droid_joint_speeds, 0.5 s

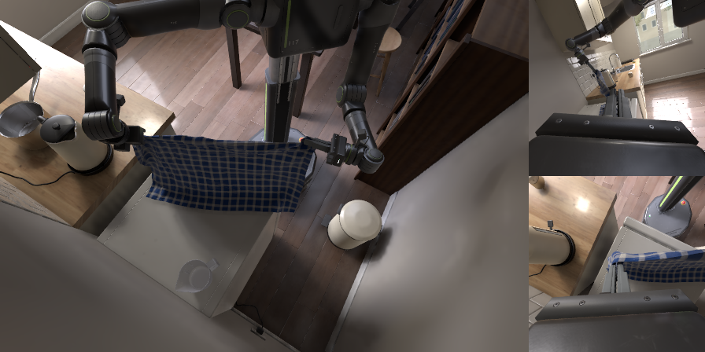R joints -10 91 88 91 -101 10, 299 -627 342, -35 3 -94, 24 97 -6, 2. L joints 28 -13 73 87 -111 79, 426 -89 331, -54 -84 5, -78 48 -40, 2. Torso joints 934. Camera 836 -354 1103, -38 11 -92, 25 97 1

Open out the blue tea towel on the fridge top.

[0.62, 0.00, -0.44, -0.08, -0.27, -0.41, 1.00, 0.32, -0.07, 0.17, -0.04, 0.07, 0.87, 1.00, 0.000]
